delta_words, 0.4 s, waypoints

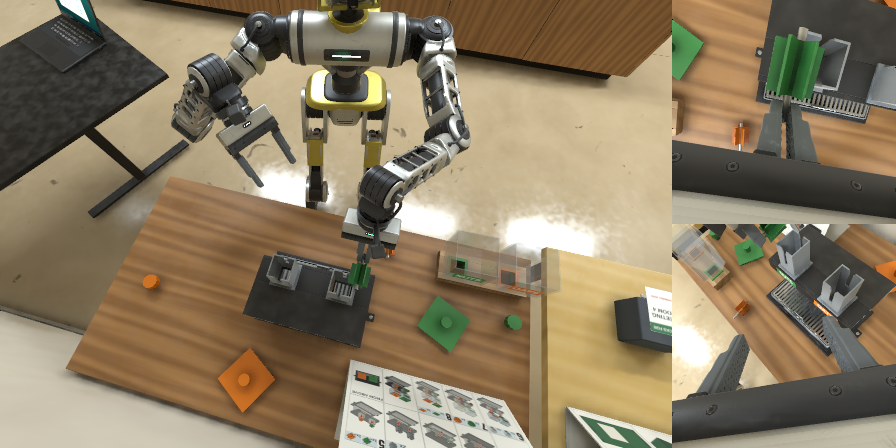R -135 555 359, 48 71 -52, -74 0 -68, 78. L 60 658 196, -8 94 -32, -97 0 25, 7. Base. Camera 933, 0 92 39, 100 1 0

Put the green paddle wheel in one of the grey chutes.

R right 0 tipaway 0 L left 38 down 5 near 11 tipaway 5 tipright 1 close 7 B500500500
